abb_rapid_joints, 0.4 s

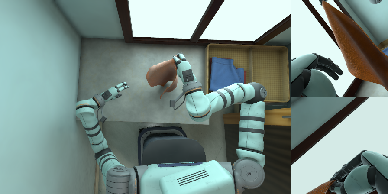R joints 86 33 -43 124 54 -119 105, 503 14 1236, 72 17 -67, 65 15 74, 0, tips 13 32 105, 18 40 105, 4 38 105. L joints 14 20 24 120 113 -100 -1, 431 235 971, 25 -56 -79, -56 59 -58, 51, tips 12 -8 104, 17 -71 105, 4 -71 106. Torso joints 242. Base. Camera 280 139 1989, 11 -1 -99, -5 -100 0
T_ROB_R: MoveAbsJ [86.4,33.5,-43.4,123.8,53.8,-119.2,105.4], vmax, fine, tool0;
T_ROB_R: g_MoveTo 0.0;
T_ROB_R: Set_thumb [12.9,31.6,104.7];
T_ROB_R: Set_index [17.8,40.3,104.9];
T_ROB_R: Set_middle [3.7,37.9,105.3];
T_ROB_L: MoveAbsJ [13.7,20.3,24.4,120.1,113.4,-100.5,-1.5], vmax, fine, tool0;
T_ROB_L: g_MoveTo 50.6;
T_ROB_L: Set_thumb [12.4,-7.6,104.2];
T_ROB_L: Set_index [17.4,-70.9,105.2];
T_ROB_L: Set_middle [3.7,-70.7,105.5];
Set_torso [242.1];
Set_base [0.0,0.0,0.0];

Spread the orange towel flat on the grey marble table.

T_ROB_R: MoveAbsJ [87.0,31.9,-44.6,122.0,51.8,-121.2,106.5], vmax, fine, tool0;
T_ROB_R: Set_thumb [17.1,66.2,85.2];
T_ROB_R: Set_index [14.8,18.0,91.5];
T_ROB_R: Set_middle [4.6,26.3,98.3];
T_ROB_L: MoveAbsJ [11.6,16.0,25.3,120.5,110.1,-96.9,-0.2], vmax, fine, tool0;
T_ROB_L: g_MoveTo 60.6;
T_ROB_L: Set_thumb [12.4,-2.6,104.2];
T_ROB_L: Set_index [17.4,-75.9,105.2];
T_ROB_L: Set_middle [3.7,-75.7,105.5];
Set_base [0.0,-0.2,0.0];
